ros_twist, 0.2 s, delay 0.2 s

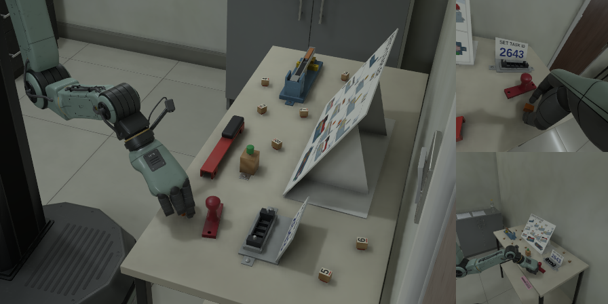R 562 -253 23, 21 16 -97, 70 -71 3, 14, tips 20 33 149, 20 80 150, 8 52 89, -13 48 79. Base. Camera 900 -1191 911, -20 78 -60, 96 26 2

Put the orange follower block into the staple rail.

twist: {linear: {x: 0.000, y: 0.000, z: 0.000}, angular: {x: 0.00, y: 0.00, z: 0.00}}
gripper: {position: 0.007}
thumb: {thumb_x: 0.001, thumb_y: 0.024, thumb_z: 0.000}
index: {index_x: 0.006, index_y: -0.025, index_z: 0.000}
middle: {middle_x: 0.000, middle_y: 0.000, middle_z: 0.000}
ring: {ring_x: 0.000, ring_y: 0.000, ring_z: 0.000}
cmd_vel: {linear: {x: 0.000, y: 0.000}, angular: {z: 0.00}}
